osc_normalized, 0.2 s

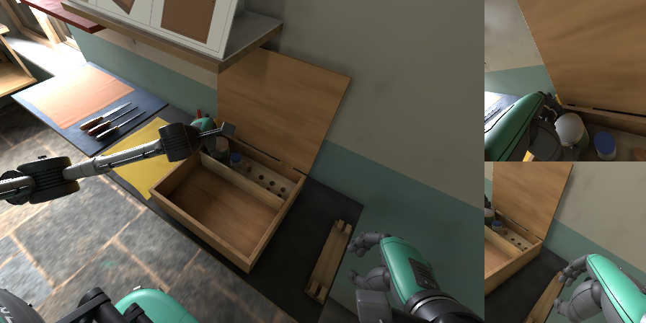R 472 -334 154, 9 28 -96, 97 17 15, 26, tips 15 26 124, 24 67 126, 7 67 125, -10 40 66, -21 39 59. L 596 78 80, 34 -14 -93, -74 -65 -17, 34, tips 15 -13 124, 15 -79 125, 7 -45 63, -10 -43 56, -22 -41 51. Base. Camera 262 -227 566, 52 34 -78, 57 -82 3

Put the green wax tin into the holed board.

[0.000, 0.000, 0.000, 0.000, 0.000, 0.000, 0.45, 0.000, 0.000, 0.000, 0.000, 0.000, 0.000, 0.000, 0.000, 0.000, 0.000, 0.000, 0.000, 0.000, 0.000, 0.000, 0.010, -0.012, -0.043, 0.045, 0.040, 0.001, 0.60, 0.000, 0.000, 0.000, 0.000, 0.000, 0.000, 0.000, 0.000, 0.000, 0.000, 0.000, 0.000, 0.000, 0.000, 0.000, 0.000, 0.000, 0.000]
